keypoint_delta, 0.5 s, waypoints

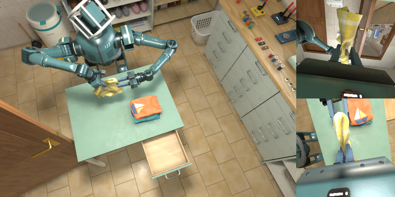R -278 1089 574, 39 92 6, 30 -6 -95, 5. L -195 1119 599, -96 5 -27, 26 -13 -96, 30. Base. Camera 2184, 0 92 40, 100 0 0

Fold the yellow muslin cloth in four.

R499500499500500506503500497 L517497505499504501499504501 B500500500
